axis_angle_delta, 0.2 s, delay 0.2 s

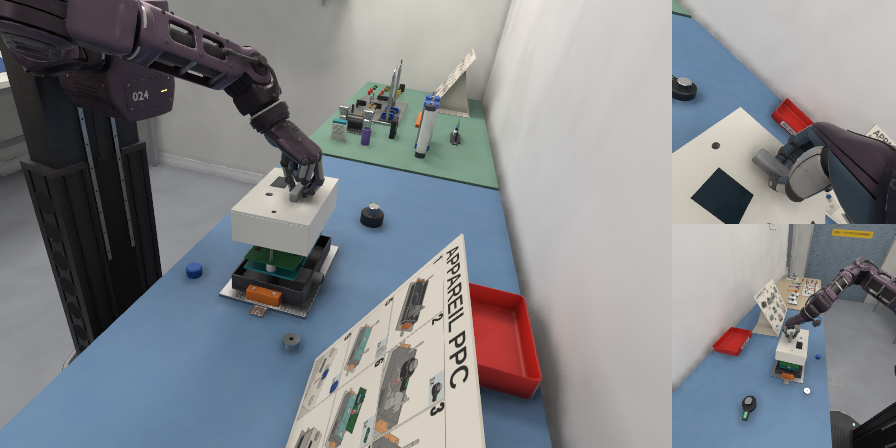R 522 -75 1044, 0 0 -100, 98 18 0, 11, tips 13 27 104, 19 51 105, 6 51 105, -8 34 50, -18 33 45. Base. Camera 817 -650 1358, -31 81 -50, 90 42 11

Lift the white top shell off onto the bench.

position: 0.0 0.0 1.1; rotation: 0.01 0.93 -0.37 0.1; gripper: 0.0; thumb: 0.2 2.0 -0.7; index: -0.1 -1.0 -0.4; middle: -0.1 -0.8 -0.3; ring: 0.0 0.1 -0.2; little: 0.0 0.1 -0.1
base: 0.0 0.0 0.0
